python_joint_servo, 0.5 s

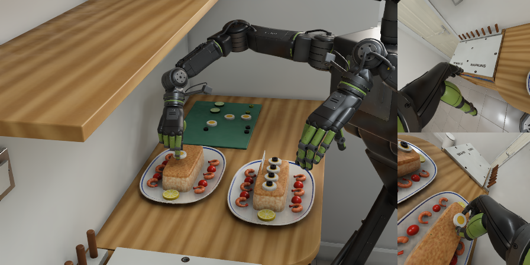R joints 98 72 -113 89 122 -48 -50, 484 -368 105, -1 0 -100, 62 79 -1, 22, tips 16 21 124, 15 71 126, 7 44 71, -10 40 64, -21 39 58. L joints 97 51 -67 125 74 -99 68, 431 178 317, 0 0 -100, -100 0 0, 96, tips 15 12 123, 21 -106 124, 4 -106 125, -13 -107 122, -28 -104 102. Torso joints 432. Base. Camera 1171 916 858, -46 -78 -43, -85 52 -4
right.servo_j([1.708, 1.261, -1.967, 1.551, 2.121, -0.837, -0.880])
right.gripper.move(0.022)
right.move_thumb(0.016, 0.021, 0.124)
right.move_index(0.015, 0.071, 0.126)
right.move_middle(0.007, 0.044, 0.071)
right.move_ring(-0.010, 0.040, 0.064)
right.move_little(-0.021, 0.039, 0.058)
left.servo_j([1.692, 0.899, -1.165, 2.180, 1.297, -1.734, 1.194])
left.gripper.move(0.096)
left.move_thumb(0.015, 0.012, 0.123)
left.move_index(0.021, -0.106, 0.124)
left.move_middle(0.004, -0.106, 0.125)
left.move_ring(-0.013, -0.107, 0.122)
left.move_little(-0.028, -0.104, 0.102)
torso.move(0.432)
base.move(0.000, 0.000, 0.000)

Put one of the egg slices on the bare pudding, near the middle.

right.servo_j([1.695, 1.267, -1.962, 1.547, 2.132, -0.841, -0.911])
right.gripper.move(0.007)
right.move_thumb(0.016, 0.024, 0.123)
right.move_index(0.015, 0.067, 0.126)
right.move_little(-0.021, 0.039, 0.057)
left.servo_j([1.692, 0.898, -1.165, 2.179, 1.297, -1.734, 1.193])
